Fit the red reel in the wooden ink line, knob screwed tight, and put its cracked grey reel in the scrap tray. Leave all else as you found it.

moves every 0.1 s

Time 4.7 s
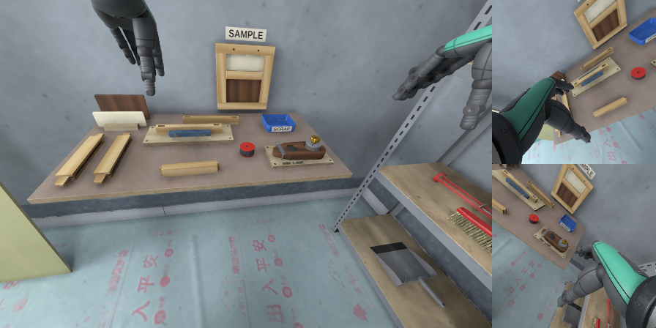C540 R579521330500600501477499597096t515488623i521606624m504606625r487607622l472604602e622531256 L454525346501600500524500403096t515512623i521394624m504394625r487393622l472396602e406514269

hold
B502499498
B506498491
B512496482
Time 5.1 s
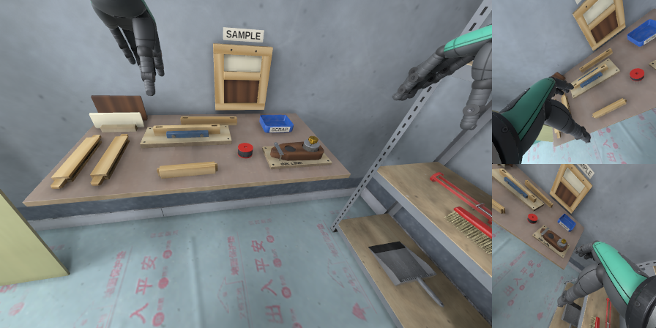C540 R579521330500600501477499597096t515488623i521606624m504606625r487607622l472604602e622531257 L454524346501600500524500403096t515512623i521394624m504394625r487393622l472396602e406514268

L501501502 B517493473
B523490466
B528488459
B532487452
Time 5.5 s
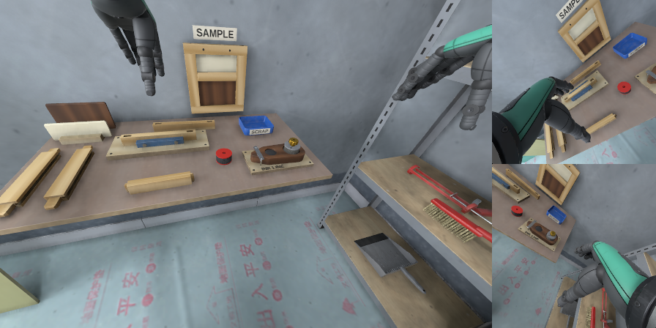C540 R579522330500600501477499597096t515488623i521606624m504606625r487607622l472604602e621531257 L454525346501600500524500403096t515512623i521394624m504394625r487393622l472396602e405514265

B535486447
B537484444
B538483443
R501500500 B538483442
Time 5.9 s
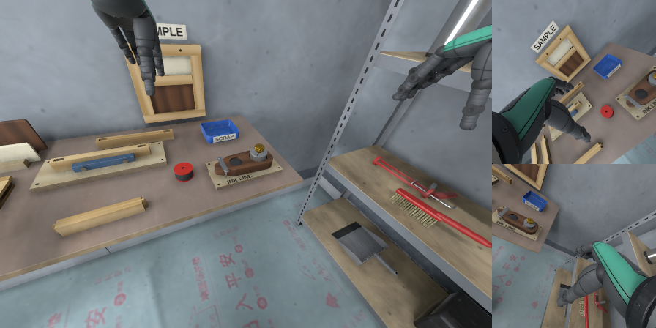C540 R579522330500600501477499597096t515488623i521606624m504606625r487607622l472604602e621531256 L454525346501600500524500403096t515512623i521394624m504394625r487393622l472396602e405514264

B537484443
B536485445
B534486449
B530487454
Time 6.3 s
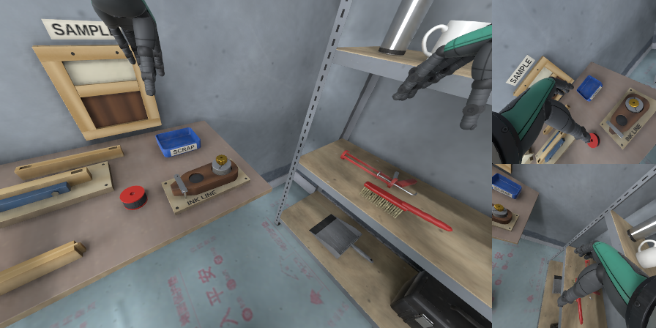C540 R579522330500600501477499597096t515488623i521606624m504606625r487607622l472604602e621531256 L454525346501600500524500403096t515512623i521394624m504394625r487393622l472396602e405514265

B526489461
B521491468
B516494476
B509497485
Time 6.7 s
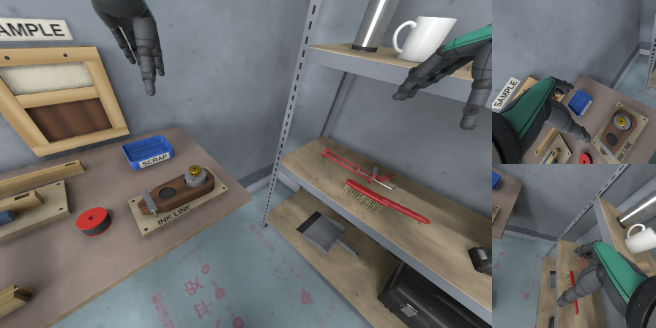C540 R579522330500600500477500597096t515488623i521606624m504606625r487607622l472604602e622531256 L454525346501600500524500403096t515512623i521394624m504394625r487393622l472396602e406514267

B504499494
hold
hold
hold
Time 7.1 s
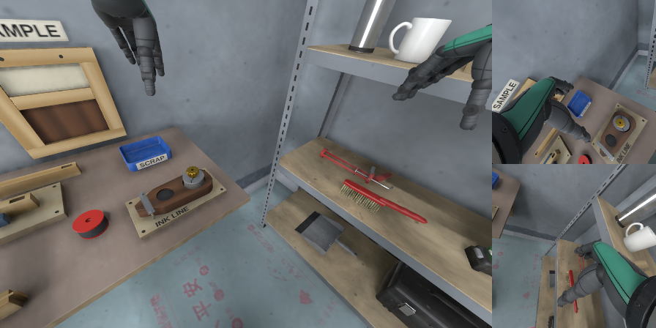C540 R579521330500600501477499597096t515488623i521606624m504606625r487607622l472604602e622531257 L454525346501600500524500403096t515512623i521394624m504394625r487393622l472396602e406514269

hold
hold
Rr500498500
Ri501500500m501500500r500475500l501490505
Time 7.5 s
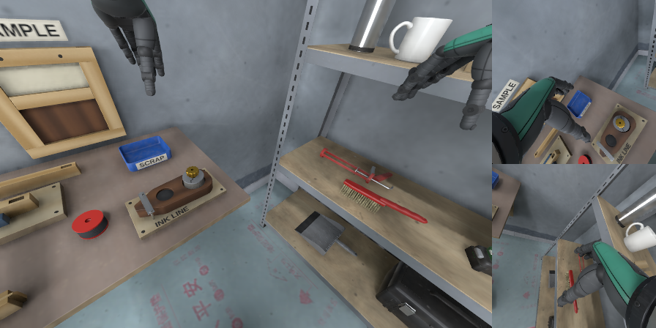C540 R579522330500600501477499597096t515488623i521606624m504606625r487604622l472604602e622531256 L454525346501600500524500403096t515512623i521394624m504394625r487393622l472396602e406514269

Ri502500500m502500500r501445484l504460505
Ri502500500r502442458l507438483
Rr502465448l506450456
Rr501489468l503478457
